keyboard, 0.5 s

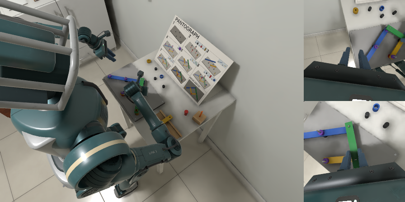R -97 875 566, 7 87 50, 99 -1 -12, 21. L -252 812 765, 49 87 9, 18 0 -98, 27. Base. Camera 928, -3 87 50, 100 4 0

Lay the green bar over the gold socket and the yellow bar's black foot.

R> f5 x6
